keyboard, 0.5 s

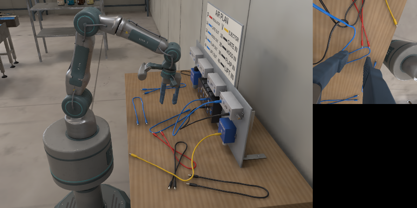R 25 672 1197, -16 99 3, -99 -16 -5, 44. Base. Camera 1663, -1 50 87, 100 1 0

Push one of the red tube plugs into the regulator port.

> a29 f93 s34 k6 q32 j10
